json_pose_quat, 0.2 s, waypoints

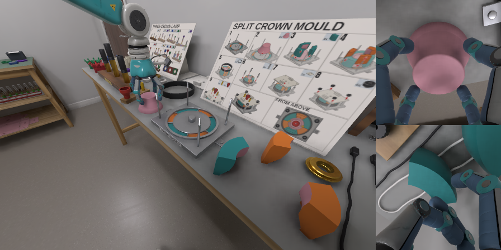R -34 -787 85, 0 1 -100, -45 -89 0, 0, tips 0 22 83, 28 0 123, 0 -4 106, -28 0 123. L 554 245 48, -1 0 -100, -8 -100 0, 75, tips 0 45 123, 44 0 124, 0 -44 124, -44 0 124. Base. Head 11 38. Camera 160 17 252, 77 16 -62, 20 -98 0
{"right": {"position": [-0.034, -0.787, 0.085], "rotation": [0.003, -0.973, 0.232, 0.002], "gripper": 0.000, "thumb": [0.000, 0.022, 0.083], "index": [0.028, 0.000, 0.123], "middle": [0.000, -0.004, 0.106], "ring": [-0.028, 0.000, 0.123]}, "left": {"position": [0.554, 0.245, 0.048], "rotation": [0.001, 0.999, -0.041, -0.003], "gripper": 0.075, "thumb": [0.000, 0.045, 0.123], "index": [0.044, 0.000, 0.124], "middle": [0.000, -0.044, 0.124], "ring": [-0.044, 0.000, 0.124]}, "base": [0.000, 0.000, 0.000], "head": [0.200, 0.667]}

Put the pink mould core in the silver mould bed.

{"right": {"rotation": [0.002, -0.972, 0.234, 0.003], "thumb": [0.000, 0.023, 0.085], "middle": [0.000, -0.014, 0.098]}, "left": {"position": [0.554, 0.245, 0.049], "rotation": [0.000, 0.999, -0.039, 0.003], "gripper": 0.062, "thumb": [0.000, 0.037, 0.123], "index": [0.037, 0.000, 0.124], "middle": [0.000, -0.037, 0.124], "ring": [-0.037, 0.000, 0.124]}, "head": [0.192, 0.666]}
